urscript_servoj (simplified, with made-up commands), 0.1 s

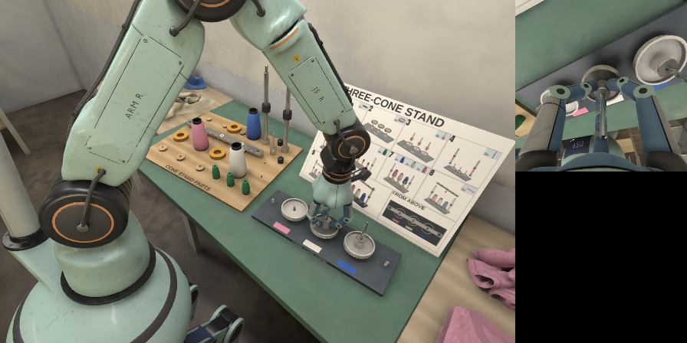R joints 42 24 114 12 35 99, 310 -297 835, 0 0 -100, -87 -49 -1, 17, tips 0 -14 146, 16 8 146, -15 8 146. Torso joints 210. Base. Camera -157 -409 1397, 62 42 -66, 55 -84 -1
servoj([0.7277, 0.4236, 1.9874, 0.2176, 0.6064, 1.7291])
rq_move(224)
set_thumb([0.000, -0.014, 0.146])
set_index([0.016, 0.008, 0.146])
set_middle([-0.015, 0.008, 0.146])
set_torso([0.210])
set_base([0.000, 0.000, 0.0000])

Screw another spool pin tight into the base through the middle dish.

servoj([0.7290, 0.4221, 1.9904, 0.2169, 0.6024, 2.2159])
rq_move(252)
set_thumb([0.000, 0.001, 0.138])
set_index([-0.007, -0.001, 0.133])
set_middle([0.007, -0.003, 0.133])
set_base([0.000, 0.000, -0.0001])
